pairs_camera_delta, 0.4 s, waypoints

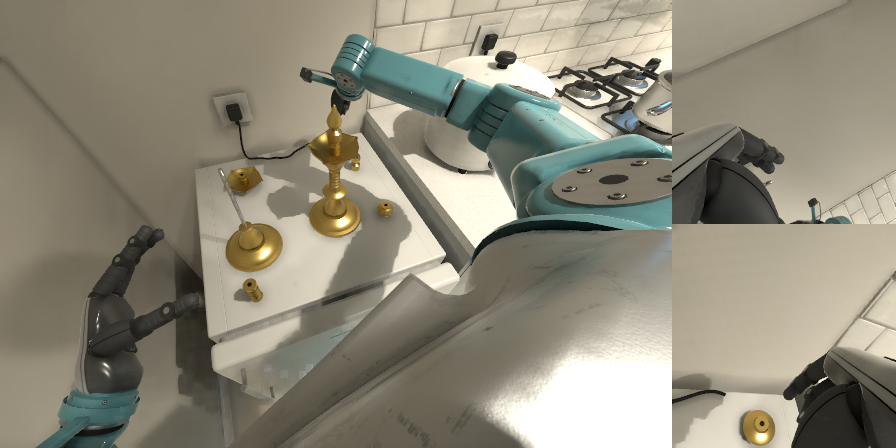R 1 -271 713, -22 54 81, 25 -77 58, 51, tips 15 1 124, 15 92 125, 6 43 74. L -197 50 316, 69 -71 10, 67 59 -44, 96, tips 15 12 123, 21 -106 124, 4 -106 125. Base. Head -43 53. Camera 561, 0 -60 -80

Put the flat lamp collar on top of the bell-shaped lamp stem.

R: position x=+48 y=+14 z=+114 rotation rx=+1.6 ry=+1.7 rz=+8.4 grip=-1 thumb thumb_x=+0 thumb_y=+0 thumb_z=+0 index index_x=+0 index_y=+0 index_z=+0 middle middle_x=+0 middle_y=+0 middle_z=-1 | L: position x=+0 y=+0 z=+0 | base forward=+0 left=+0 turn_left=+0.0 | head pan=+0.1 tilt=+0.0
